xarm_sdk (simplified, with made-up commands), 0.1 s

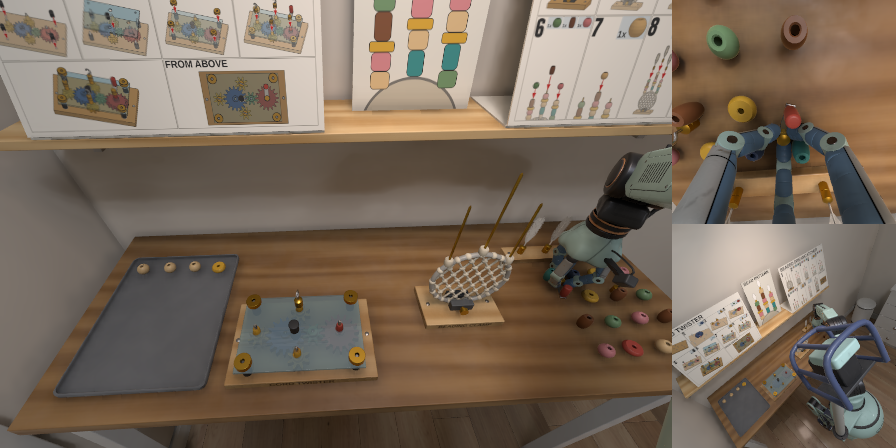R 459 -293 16, 0 -1 -100, 59 81 0, 10, tips 0 -13 147, 11 6 147, -12 6 147. Base. Head -3 42. Camera 105 206 518, 74 -4 -67, -5 -100 0
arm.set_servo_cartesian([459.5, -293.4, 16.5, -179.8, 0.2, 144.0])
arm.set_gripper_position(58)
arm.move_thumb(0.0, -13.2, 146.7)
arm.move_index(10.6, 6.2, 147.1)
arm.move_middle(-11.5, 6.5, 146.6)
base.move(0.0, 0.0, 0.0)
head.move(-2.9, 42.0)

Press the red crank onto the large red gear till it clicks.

arm.set_servo_cartesian([459.5, -293.5, 23.5, -179.7, 0.2, 144.1])
arm.set_gripper_position(0)
arm.move_thumb(0.0, -1.7, 140.3)
arm.move_index(-4.8, -2.5, 136.7)
arm.move_middle(4.1, -2.1, 137.2)
base.move(-0.2, -0.1, 0.0)
